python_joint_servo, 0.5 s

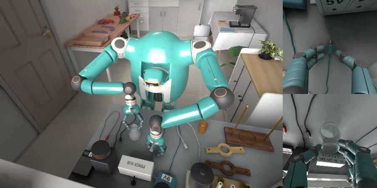R joints 63 48 -73 134 42 -87 -14, 352 -80 94, 37 13 -92, -36 93 -1, 40, tips 0 -28 145, 12 29 147, -12 28 146. L joints 84 37 -95 95 -103 65 -18, 429 66 19, 5 1 -100, -14 -99 -1, 26, tips 0 22 145, 12 -21 146, -12 -21 146. Torso joints 483. Base. Camera 881 147 828, -73 -23 -65, -26 96 -5
right.servo_j([1.107, 0.834, -1.269, 2.344, 0.738, -1.516, -0.237])
right.gripper.move(0.040)
right.move_thumb(0.000, -0.028, 0.145)
right.move_index(0.012, 0.029, 0.147)
right.move_middle(-0.012, 0.028, 0.146)
left.servo_j([1.473, 0.637, -1.651, 1.662, -1.804, 1.141, -0.318])
left.gripper.move(0.026)
left.move_thumb(0.000, 0.022, 0.145)
left.move_index(0.012, -0.021, 0.146)
left.move_middle(-0.012, -0.021, 0.146)
torso.move(0.483)
base.move(0.000, 0.000, 0.000)

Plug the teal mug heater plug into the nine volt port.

right.servo_j([1.109, 0.834, -1.268, 2.343, 0.739, -1.517, -0.237])
right.gripper.move(0.024)
right.move_thumb(0.000, -0.017, 0.142)
right.move_index(0.012, 0.020, 0.144)
right.move_middle(-0.012, 0.020, 0.144)
left.servo_j([1.463, 0.628, -1.655, 1.646, -1.813, 1.132, -0.320])
left.gripper.move(0.004)
left.move_thumb(0.000, 0.015, 0.145)
left.move_index(0.012, -0.014, 0.146)
left.move_middle(-0.012, -0.016, 0.146)
